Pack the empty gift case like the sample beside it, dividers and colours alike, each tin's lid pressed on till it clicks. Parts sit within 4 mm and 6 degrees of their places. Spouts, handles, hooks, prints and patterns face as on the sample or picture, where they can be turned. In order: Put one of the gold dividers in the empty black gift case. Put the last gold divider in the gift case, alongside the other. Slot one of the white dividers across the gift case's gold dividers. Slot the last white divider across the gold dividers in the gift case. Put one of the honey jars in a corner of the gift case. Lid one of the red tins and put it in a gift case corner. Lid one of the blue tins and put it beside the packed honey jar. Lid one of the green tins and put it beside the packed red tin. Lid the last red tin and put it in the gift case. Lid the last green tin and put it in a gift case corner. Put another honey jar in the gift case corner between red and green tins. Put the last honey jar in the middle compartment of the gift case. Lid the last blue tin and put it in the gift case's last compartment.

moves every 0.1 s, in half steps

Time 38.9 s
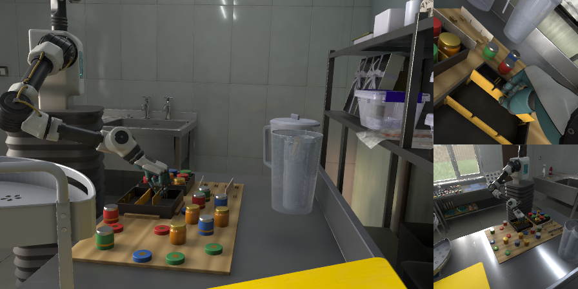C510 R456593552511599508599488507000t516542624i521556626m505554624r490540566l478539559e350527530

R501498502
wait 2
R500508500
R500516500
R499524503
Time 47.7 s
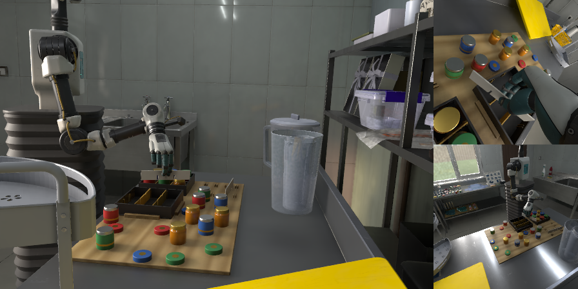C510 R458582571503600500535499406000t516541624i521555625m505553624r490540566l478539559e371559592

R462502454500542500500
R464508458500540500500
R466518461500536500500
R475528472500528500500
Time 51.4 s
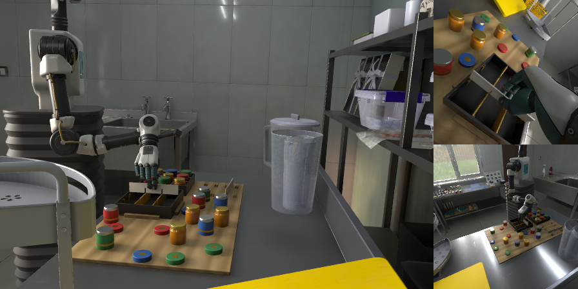C510 R450591561507600496505496400000t516541624i521555625m505552623r490540566l478539559e366559585

R498506501
R498502501
hold
hold
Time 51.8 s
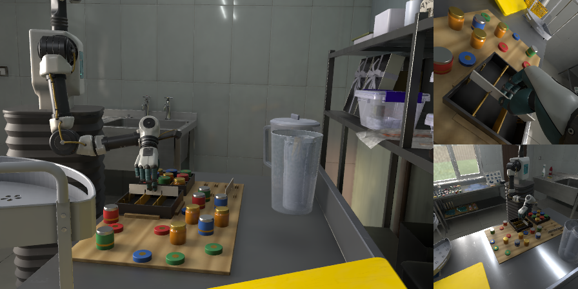C510 R450592561507600497505496400000t516541624i521555625m505552623r490540566l478539559e366559585

hold
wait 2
R501498502
R501500502
hold
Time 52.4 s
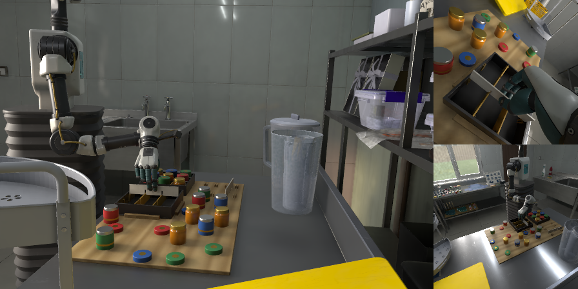C510 R450592561507600496505496400000t516541624i521555625m505552623r490540566l478539559e366559585

R499502503
R499504503
R499506503
hold
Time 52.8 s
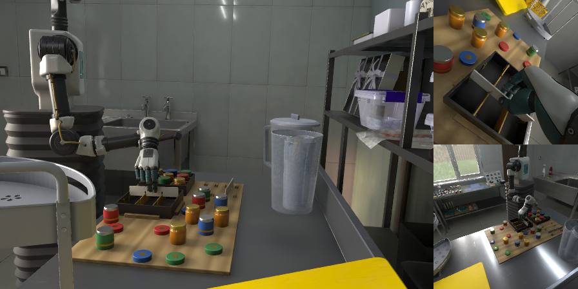C510 R450593561507600496505496400000t516541624i521555625m505552623r490540566l478539559e366560585

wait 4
R501498502
hold
hold
R499496503501498497500
R497494504500498496500
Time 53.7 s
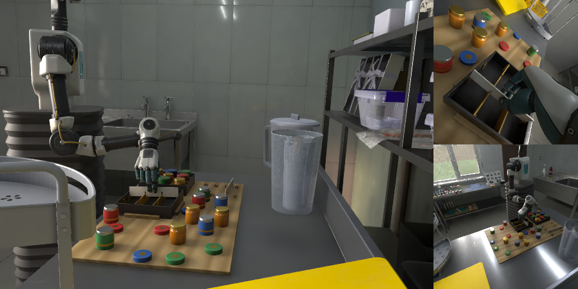C510 R450594561507600497505496400000t516541624i521555625m505552623r490540566l478539559e365560585

hold
R499496503
R501498502501500502500
R501500502500500504500
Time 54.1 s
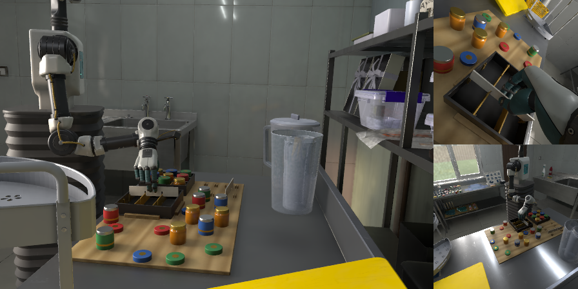C510 R450593561509600497506496400000t516541624i521555625m505553624r490540566l478539559e364560585

R503500501500500504500
R501500502500500504500
R500500500
hold
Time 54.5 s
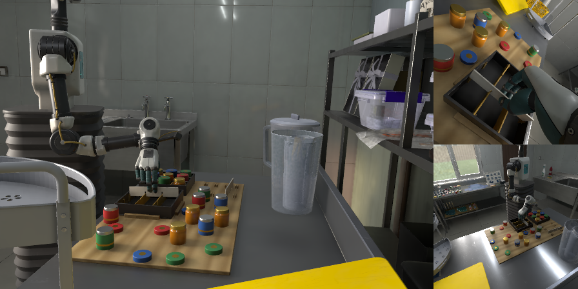C510 R450594561506600497506497400000t516541624i521555625m505552623r490540566l478539559e366559585

hold
hold
R499496503496502497500
R499494503496502495500
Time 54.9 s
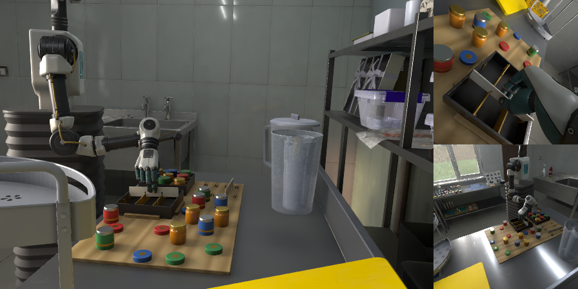C510 R450594561507600497505496400000t516541624i521555625m505553624r490540566l478539559e366559585

R499494503496502497500
hold
R499498503499500503500
R501500502500500504500
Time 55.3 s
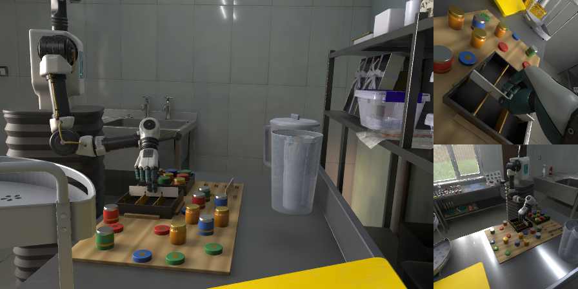C510 R450593561507600495505495400000t516541624i521555625m505553624r490540566l478539559e365560586

R501500502500500504500
R501500502500500504500
hold
hold
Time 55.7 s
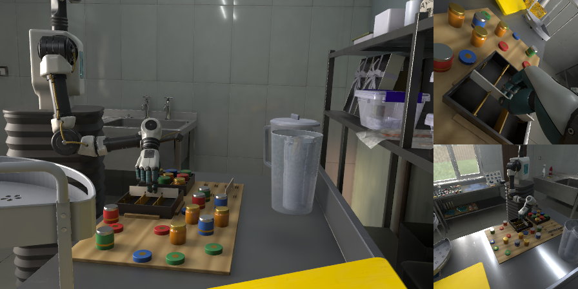C510 R450594561504600495505495400000t516541624i521555625m505553624r490540566l478539559e367559586

hold
R501506502503500501500
R501514502
R500520500503500501500
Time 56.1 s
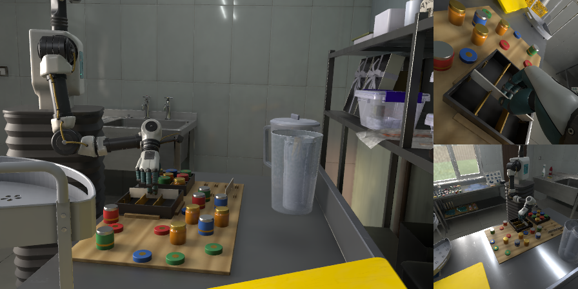C510 R450596561504600496505496400000t516541624i521555625m505553624r490540566l478539559e367559586

R498524501
R501522502
R501516502
R501506502
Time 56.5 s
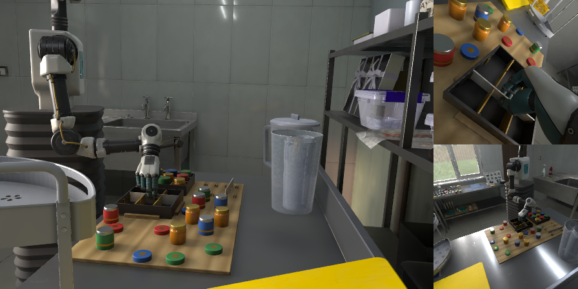C510 R450600561504600497505497400000t516541624i521555625m505552623r490540566l478539559e366560586

hold
hold
Rt499501500i500497499m500499500
Rt499500500i500499500m500499500
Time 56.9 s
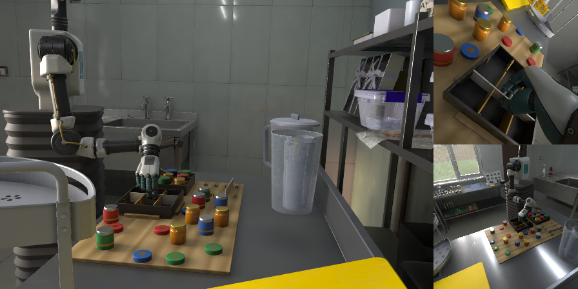C510 R450600561504600497505496400000t516540624i521555625m505553624r490540566l478539559e366560586

Rt500498500i500502500m500502500
R499496503t500497500i500504500m500504500
R499482503
R502464504500498500500t500497500
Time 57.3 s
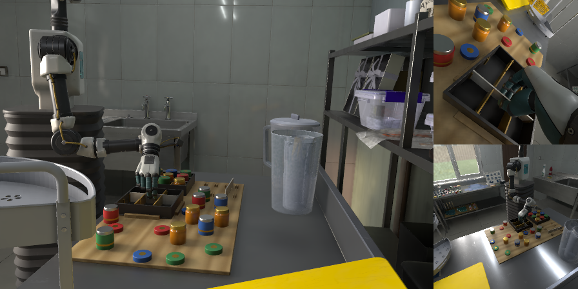C510 R450598561504600497505497400006t516537624i522559625m505556624r490540566l478539559e366560586

R513440509500492500500t500497500i501501500m501503501
R525430519500486500500t500497500i501501500m501503501
R544438532501474502500i502501500m501503501
R560458542501464502500t499498500
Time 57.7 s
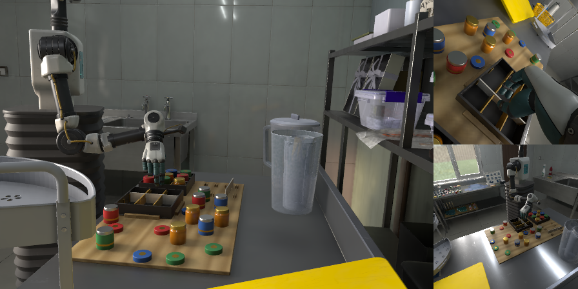C510 R456587565504600498518497402011t516534624i523560625m506560625r490540566l478539559e371559587

R570478548499458503500
R573490549498458501500
R571496550500458500500
R570498548500458500500
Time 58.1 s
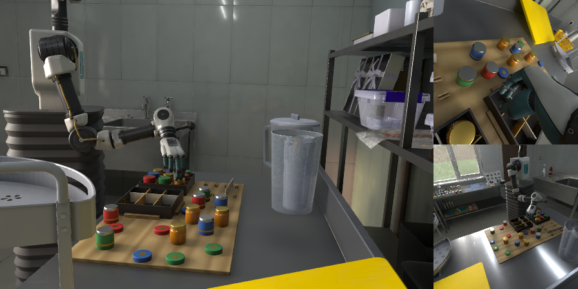C510 R470585574503600498545497411012t515533624i524560625m506560625r490540566l478539559e379558594

R570498548501458502500
R570496548500458500500
R571496550500458500500
R569496551500458500500
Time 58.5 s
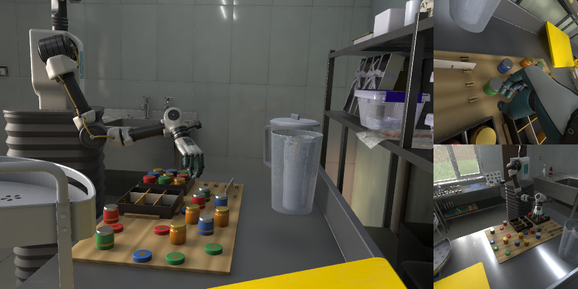C510 R484585584502600499568498427012t515533624i524560625m506560625r490540566l478539559e387555599

R571496550500458500500
R570496548500458500500
R567496547501458502500
R568496549503458501500
